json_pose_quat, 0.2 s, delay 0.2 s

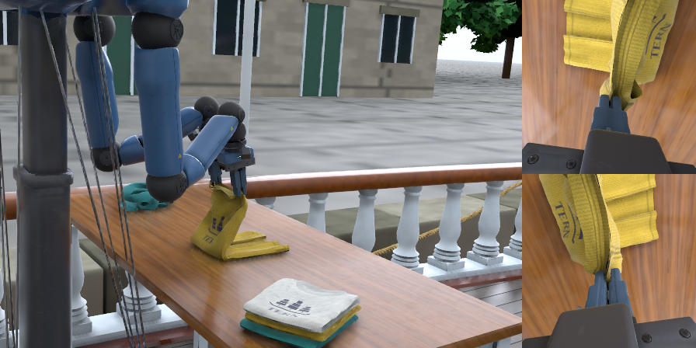R 416 -58 200, 19 0 -98, 98 0 19, 7. L 422 93 200, 19 0 -98, -98 1 -19, 2. Base. Camera -525 -1586 612, 54 82 -20, 84 -54 6
{"right": {"position": [0.416, -0.058, 0.200], "rotation": [0.066, 0.705, 0.703, 0.068], "gripper": 0.007}, "left": {"position": [0.422, 0.093, 0.200], "rotation": [0.066, -0.700, 0.708, -0.068], "gripper": 0.002}, "base": [0.000, 0.000, 0.000]}

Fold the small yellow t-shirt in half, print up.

{"right": {"position": [0.441, -0.058, 0.197], "rotation": [0.059, 0.705, 0.704, 0.056]}, "left": {"position": [0.447, 0.093, 0.197], "rotation": [0.058, -0.701, 0.709, -0.057], "gripper": 0.001}}
